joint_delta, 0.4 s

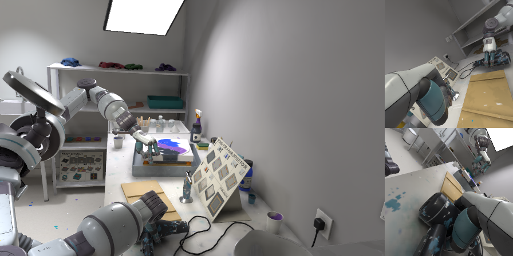R joints 101 71 -68 116 112 -54 -65, 648 -226 826, 27 15 -95, -9 99 13, 60, tips 20 16 153, 30 97 154, 6 97 154. L joints -2 114 41 135 63 -27 48, 635 149 971, 27 -22 -94, -72 60 -34, 0, tips 30 -54 100, 26 -60 154, 9 -54 93. Torso joints 275. Base. Camera 570 -1263 1560, 18 95 -27, 98 -16 8

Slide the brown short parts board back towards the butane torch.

R499500500499502500501502t500499500i499500500m500501500 Lt500499499i500499500m500500500 B500500500
